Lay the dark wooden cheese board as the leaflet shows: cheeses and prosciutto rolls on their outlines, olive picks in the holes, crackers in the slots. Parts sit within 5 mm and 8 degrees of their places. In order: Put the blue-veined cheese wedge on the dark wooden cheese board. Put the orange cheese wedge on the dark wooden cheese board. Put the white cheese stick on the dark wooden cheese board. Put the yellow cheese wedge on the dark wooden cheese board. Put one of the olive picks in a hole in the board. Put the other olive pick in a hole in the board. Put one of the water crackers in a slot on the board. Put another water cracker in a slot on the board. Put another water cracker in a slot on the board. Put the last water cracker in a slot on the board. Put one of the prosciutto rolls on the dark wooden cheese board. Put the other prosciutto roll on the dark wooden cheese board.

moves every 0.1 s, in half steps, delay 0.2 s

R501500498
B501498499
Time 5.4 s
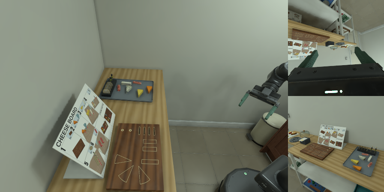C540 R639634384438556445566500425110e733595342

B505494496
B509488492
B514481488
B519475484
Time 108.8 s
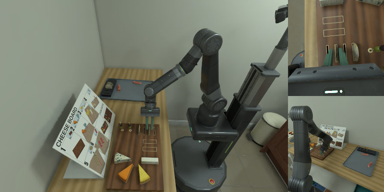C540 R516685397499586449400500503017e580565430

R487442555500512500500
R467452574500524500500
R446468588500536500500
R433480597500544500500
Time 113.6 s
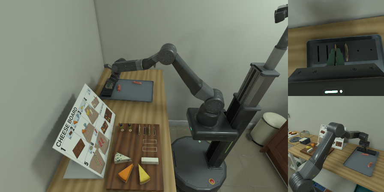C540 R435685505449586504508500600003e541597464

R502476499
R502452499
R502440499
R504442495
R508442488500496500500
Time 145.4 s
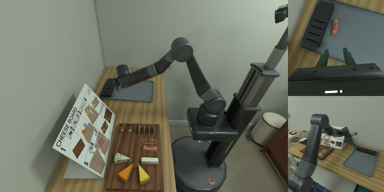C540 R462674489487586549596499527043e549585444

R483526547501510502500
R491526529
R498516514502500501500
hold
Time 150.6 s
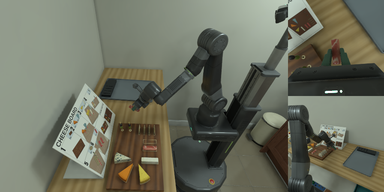C540 R493676428456586527552499586024e583564426

R547494401498470499500
R547494401498470499500
R545494401498470499500
R546494403498470499500
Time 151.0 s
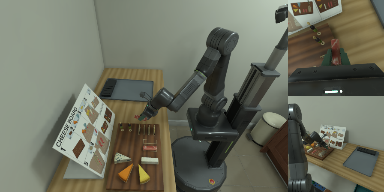C540 R504674404450586515528499596024e594562422

R545496407500472500500
R537506421500476500500
R526522441499482498500
R514532469499490498500
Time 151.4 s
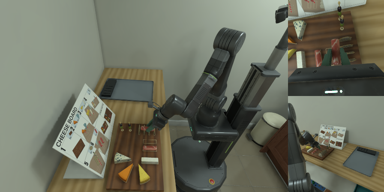C540 R514674384448585505507499600024e599561418

R506534487
R502520499
hold
hold
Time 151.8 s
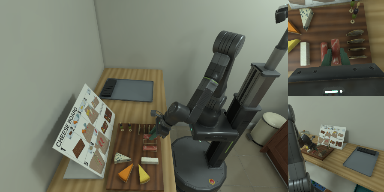C540 R516680379449586502503499600024e596563415

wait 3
R499500502
R499500504
hold
hold
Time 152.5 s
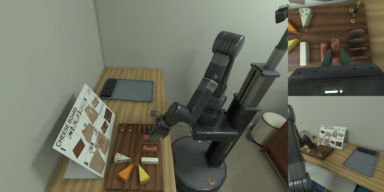C540 R516680379449586502503499600024e596563414

hold
R501512502
R501526502
R501530502
R501528502
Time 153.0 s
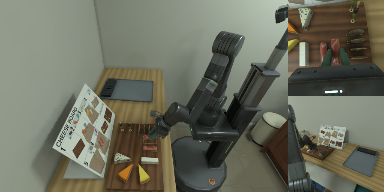C540 R516681380449586502503499600024e595563414

R500524500
R501520502500500500516
R501512502
hold
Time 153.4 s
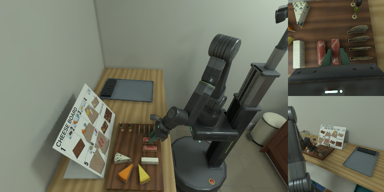C540 R516688380449586502503499600024e590566410

hold
hold
hold
R512480502
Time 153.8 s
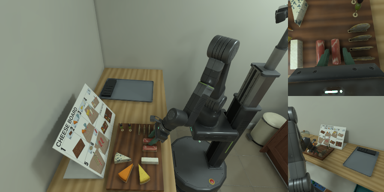C540 R516689380449586502503499600040e589566410

R523460501
R534440500
R535428500500500500540
R534418500
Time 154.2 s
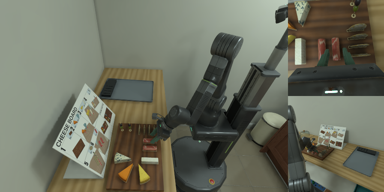C540 R520682380449586502503499600040e597563414

R527412500
R521408500
R514412502
R508432502
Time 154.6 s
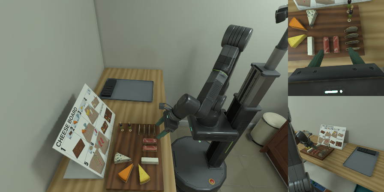C540 R526663379449586502503500600080e611558427

R504454501
R502476501
R500492500
hold
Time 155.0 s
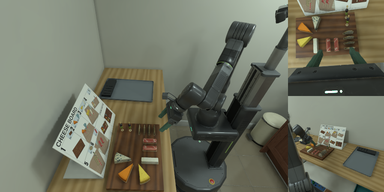C540 R527652380449586502503499600080e616557433

hold
hold
hold
hold
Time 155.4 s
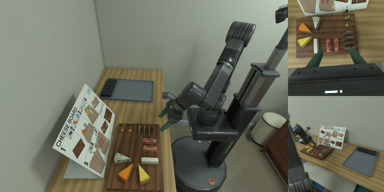C540 R527652379449586502503499600080e615557432

hold
hold
hold
hold
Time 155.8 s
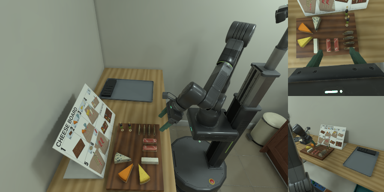C540 R527652379449586502503499600080e615557432

hold
hold
hold
hold
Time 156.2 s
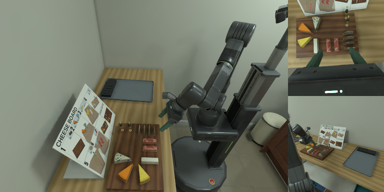C540 R527652379449586502503499600080e615557432

done
